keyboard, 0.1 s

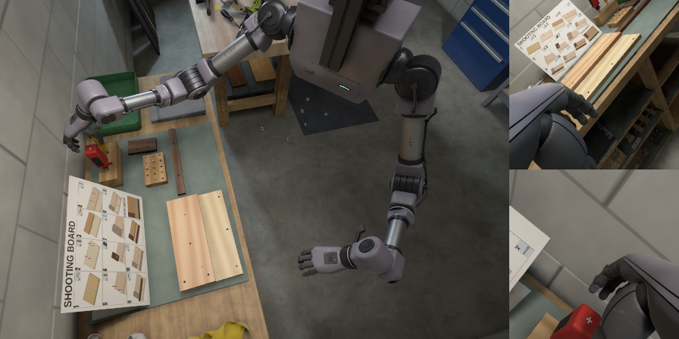R -563 833 566, 1 100 0, -95 0 -32, 67, tips 15 6 125, 24 87 126, 5 88 125, -14 88 122, -37 88 109. L 230 948 199, 0 100 0, 100 0 -9, 88, tips 15 5 124, 25 -98 126, 5 -98 125, -15 -99 122, -38 -94 107. Base. Camera 1109, 2 87 49, 100 -2 0

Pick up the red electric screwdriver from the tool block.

R> a4 f3 w1
